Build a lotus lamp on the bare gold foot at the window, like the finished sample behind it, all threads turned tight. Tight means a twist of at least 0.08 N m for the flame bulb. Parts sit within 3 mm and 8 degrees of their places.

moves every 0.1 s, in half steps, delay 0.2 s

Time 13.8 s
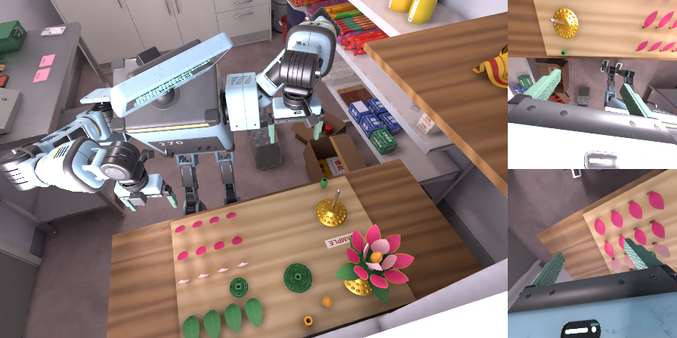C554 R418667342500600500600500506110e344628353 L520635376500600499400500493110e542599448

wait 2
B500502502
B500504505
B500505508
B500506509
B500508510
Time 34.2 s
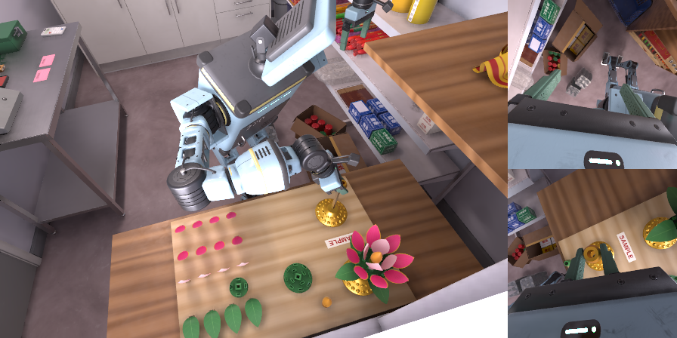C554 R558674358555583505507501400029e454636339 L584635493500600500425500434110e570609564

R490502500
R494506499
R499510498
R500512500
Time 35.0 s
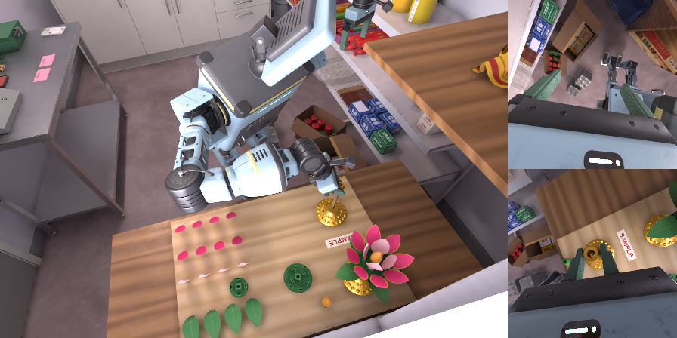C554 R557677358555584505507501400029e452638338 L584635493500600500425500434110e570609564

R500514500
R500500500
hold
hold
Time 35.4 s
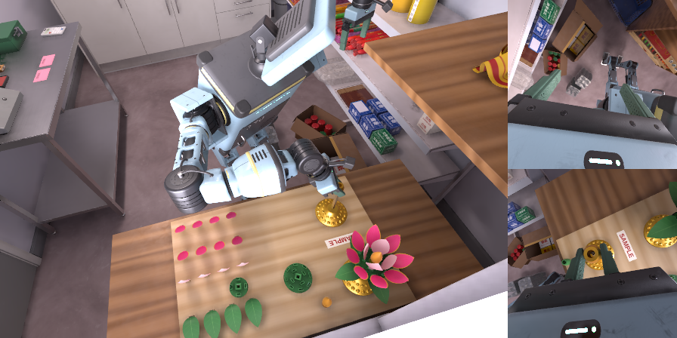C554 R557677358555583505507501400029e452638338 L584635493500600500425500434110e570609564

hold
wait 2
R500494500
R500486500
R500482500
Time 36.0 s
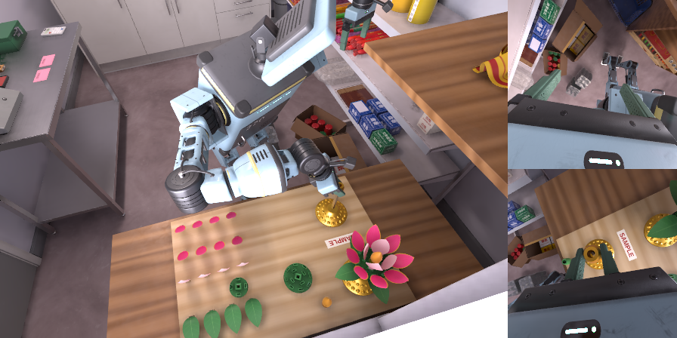C554 R557677358555584505507501400029e452638338 L584635493500600500425500434110e570609564

R500486500
R500492500
hold
hold
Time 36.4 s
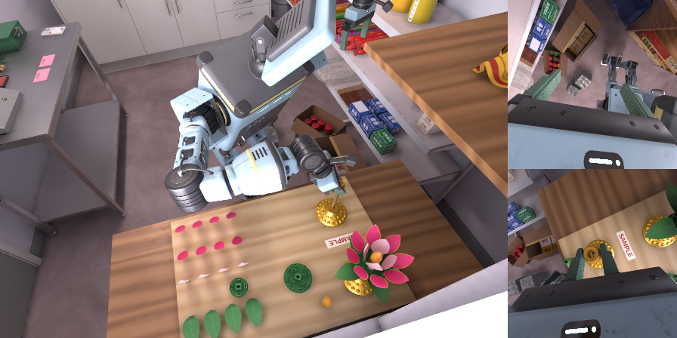C554 R557674358555584505507501400029e452637339 L584635493500600500425500434110e570609564

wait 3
R503500503
R505500506
R504504505
R503508503
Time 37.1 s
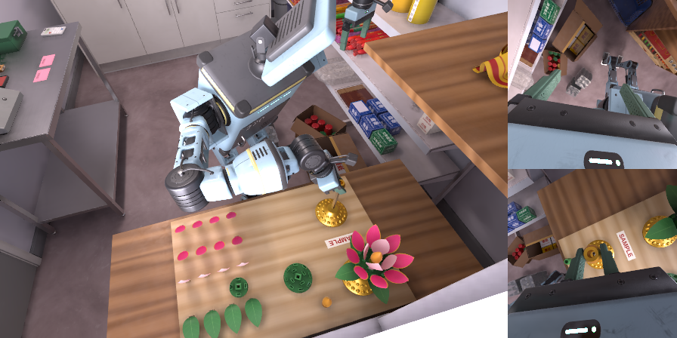C554 R557674359555584505507501400029e453636339 L584635493500600500425500434110e570609564

R500510500
R500510500
R500512500
R500512500
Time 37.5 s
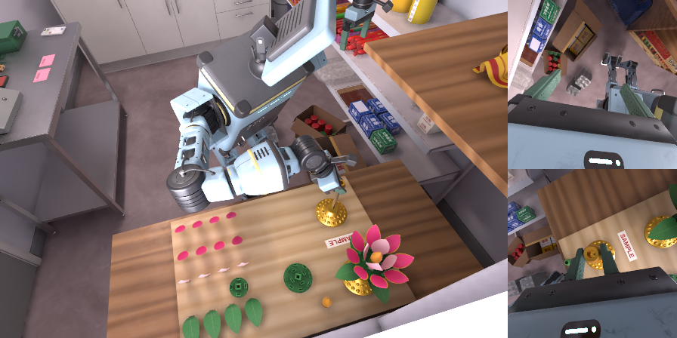C554 R557676359555584505507501400029e453637338 L584635493500600500425500434110e570609564

R500512500
R500512500
R500500500
hold
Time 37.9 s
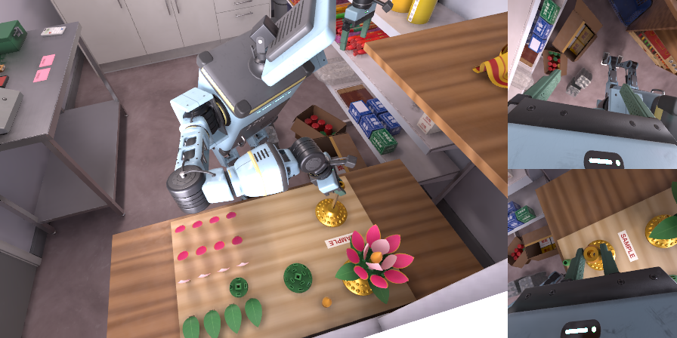C554 R557677359556583504507501400029e453638338 L584635493500600500425500434110e570609564

hold
hold
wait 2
R500494500
R500486500
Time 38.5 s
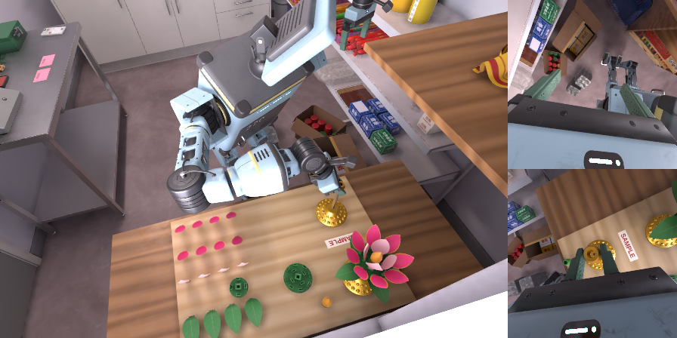C554 R557677359555584505507501400029e453638338 L584635493500600500425500434110e570609564

R500482500
R500486500
R500492500
R500496500
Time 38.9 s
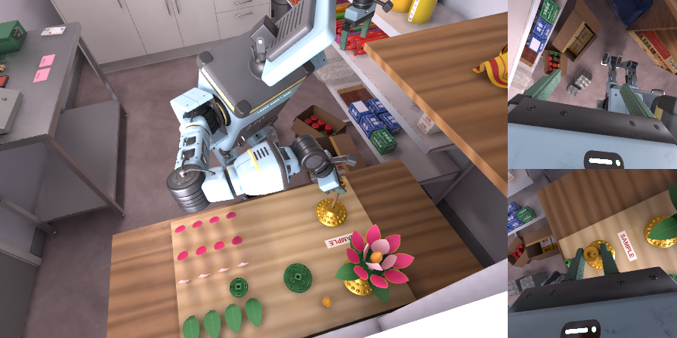C554 R557674359555584505507501400029e453637339 L584635493500600500425500434110e570609564

hold
hold
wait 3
R501500494
R501502489
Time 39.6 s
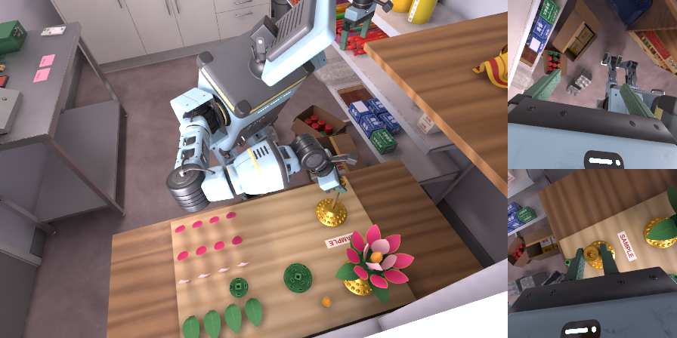C554 R557673359555584505507501400029e453637339 L584635493500600500425500434110e570609564

R501504492
R500506497
R499510498
R500512500
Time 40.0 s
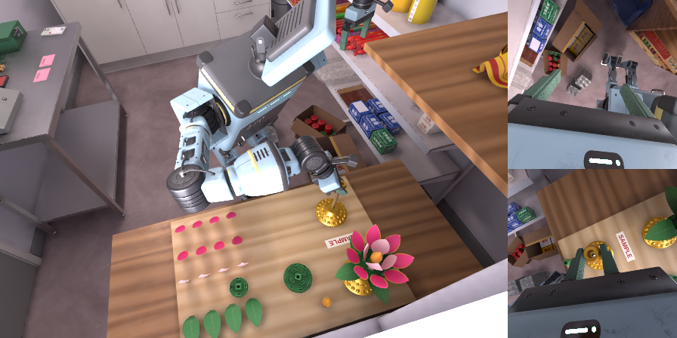C554 R558674357555584505507501400029e453637338 L584635493500600500425500434110e570609564

R500512500
R500512500
R500512500
R500510500
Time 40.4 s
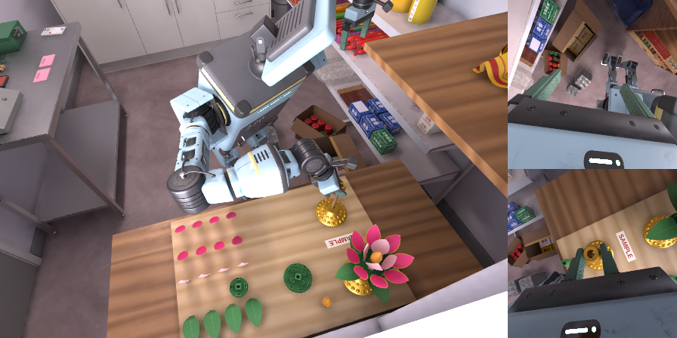C554 R558677357555584505507501400029e453639338 L584635493500600500425500434110e570609564

R500500500
hold
hold
hold
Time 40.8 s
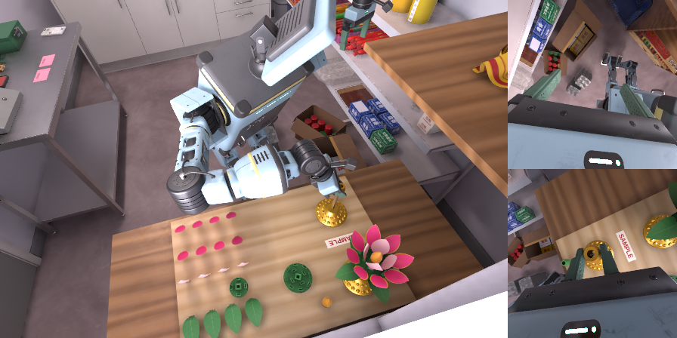C554 R558677357555583505507501400029e453639338 L584635493500600500425500434110e570609564

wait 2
R500494500
R500486500
R500482500
R500486500
R500492500
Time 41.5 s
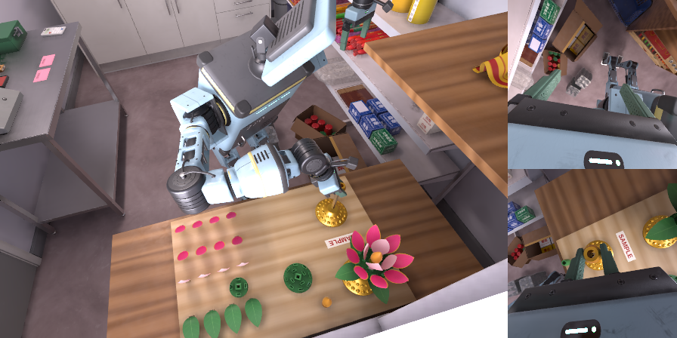C554 R558675357555584505507501400029e453638338 L584635493500600500425500434110e570609564

hold
hold
hold
hold
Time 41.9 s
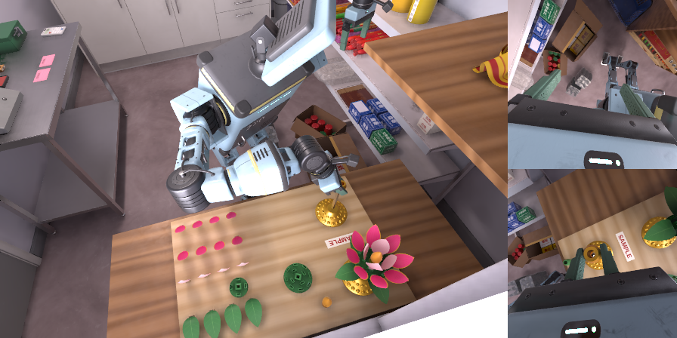C554 R558673357555584505507501400029e453637338 L584635493500600500425500434110e570609564

hold
R501500502
R502500506
R503502510
R502506506
R501510502
R500512500
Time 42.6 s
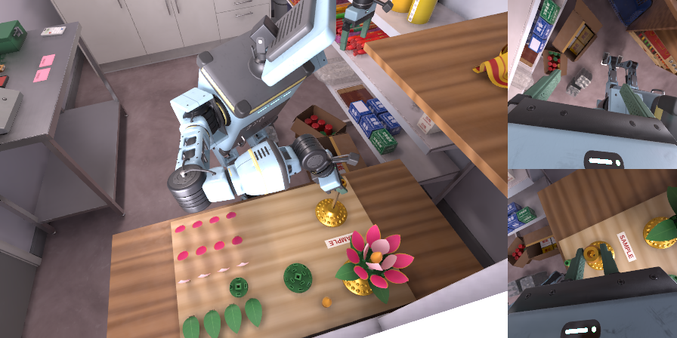C554 R558674359555584505507501400029e454637339 L584635493500600500425500434110e570609564

R500500500
hold
hold
hold
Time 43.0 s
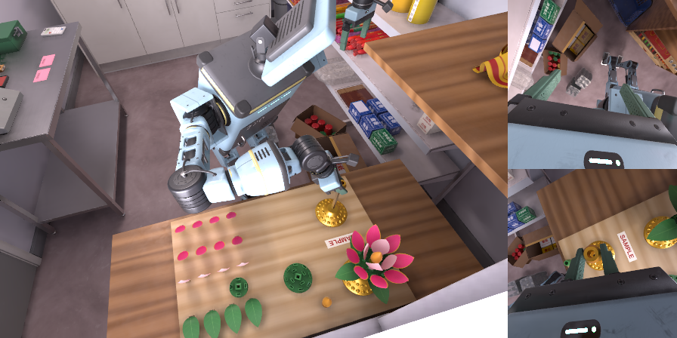C554 R558674359555584505507501400029e454638338 L584635493500600500425500434110e570609564

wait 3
R500498500
R499496498
R496496495
R494500492
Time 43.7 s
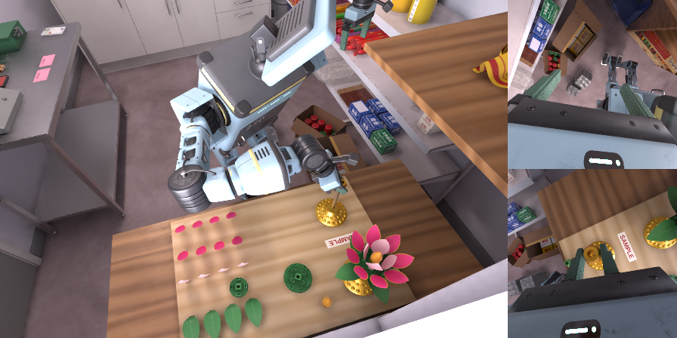C554 R558674359555584505507501400029e454637339 L584635493500600500425500434110e570609564

R495504494
R497508497
R500510500
R500510500
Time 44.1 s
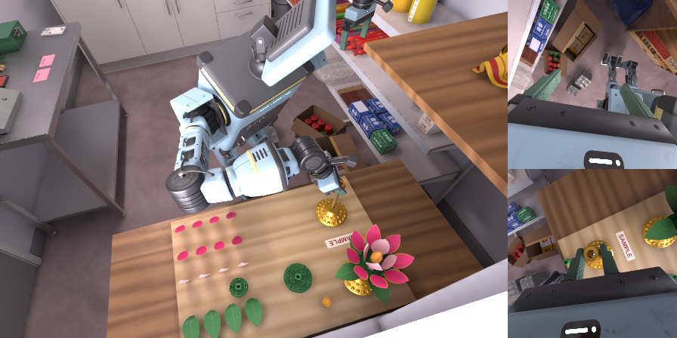C554 R557674357555584505507501400029e452638338 L584635493500600500425500434110e570609564

R500512500
R500512500
R500512500
R500510500
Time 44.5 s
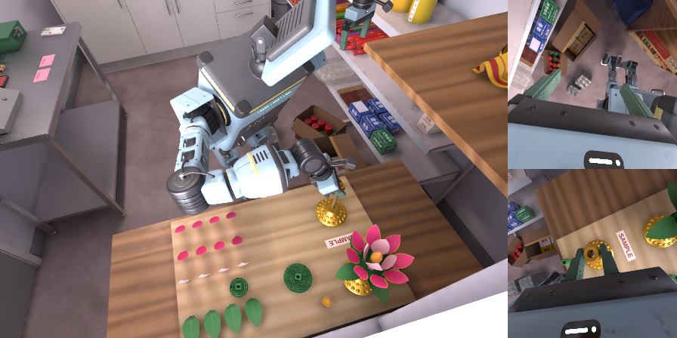C554 R557677357555584505507501400029e452639338 L584635493500600500425500434110e570609564

R500500500500500500500
hold
hold
hold
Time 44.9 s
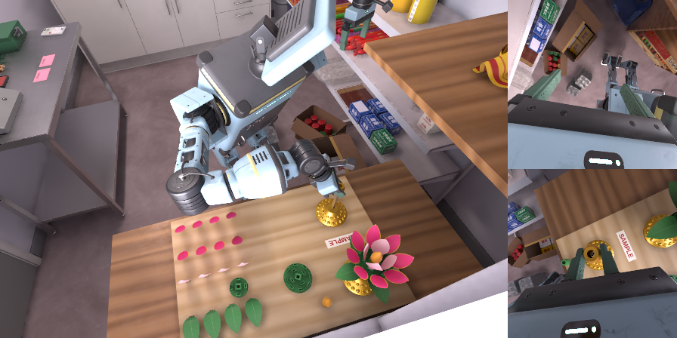C554 R557677357555583505507501400029e452640338 L584635493500600500425500434110e570609564

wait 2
R500494500
R500486500
R500482500
R498484501
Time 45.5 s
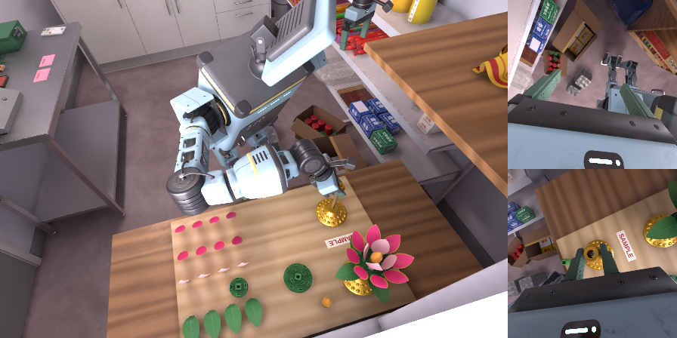C554 R557676357555583505507501400029e452639338 L584635493500600500425500434110e570609564

hold
R500498500
hold
hold
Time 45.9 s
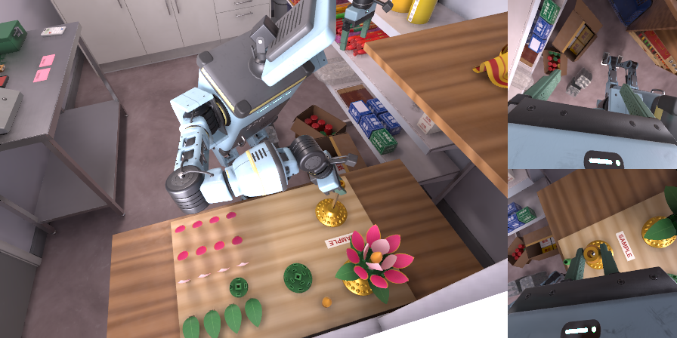C554 R557674357555583505507501400029e452638338 L584635493500600500425500434110e570609564

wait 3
R501500504
R499502508
R499506506
R500508503
R500510500
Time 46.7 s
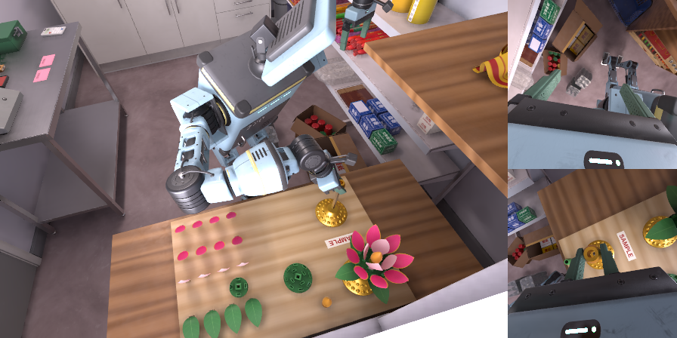C554 R557674359555583505507501400029e452638338 L584635493500600500425500434110e570609564

R500512500
R500512500
R500510500
R500510500
